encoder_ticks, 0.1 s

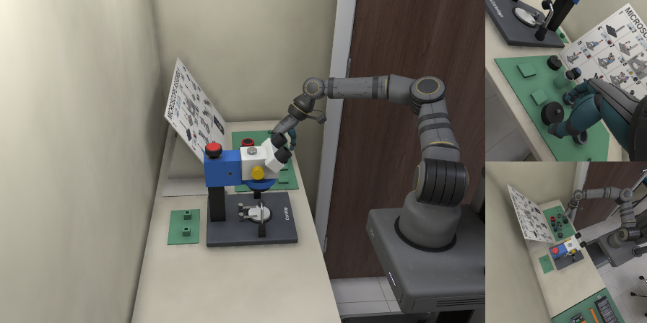R joints -71 -65 -101 89 -37 54 -51, 382 -353 867, 0 0 -100, 97 26 0, 36, tips 12 6 104, 13 72 105, 5 37 62. Torso joints 463. Base. Camera 559 763 1597, -4 -82 -57, -100 6 -2
1239,1307,904,3060,1632,2663,1471,36,12,6,104,13,72,105,5,37,62,463,0,0,2048

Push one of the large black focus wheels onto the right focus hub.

1239,1304,901,3062,1630,2658,1470,36,13,6,104,13,73,105,5,37,62,463,0,0,2048
